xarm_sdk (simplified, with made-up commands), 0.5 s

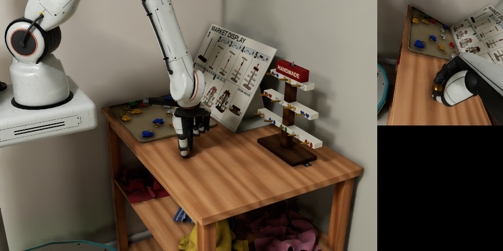R 450 -117 27, 0 0 -100, 52 86 0, 23, tips 21 43 178, 34 86 179, 9 87 179, -14 57 94, -30 56 85. Camera -146 -1335 726, 41 81 -42, 89 -45 -1
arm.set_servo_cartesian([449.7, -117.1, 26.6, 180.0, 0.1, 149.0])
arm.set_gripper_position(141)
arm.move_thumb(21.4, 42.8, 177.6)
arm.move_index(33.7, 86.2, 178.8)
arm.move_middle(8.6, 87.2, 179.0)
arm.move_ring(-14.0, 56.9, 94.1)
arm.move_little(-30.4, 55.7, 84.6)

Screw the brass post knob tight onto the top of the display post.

arm.set_servo_cartesian([449.8, -117.3, 26.0, 180.1, 0.1, 149.1])
arm.set_gripper_position(35)
arm.move_thumb(22.9, 57.6, 173.0)
arm.move_index(33.0, 80.4, 176.6)
arm.move_middle(8.7, 80.9, 176.1)
arm.move_ring(-13.9, 56.7, 86.8)
arm.move_little(-29.0, 56.7, 77.5)
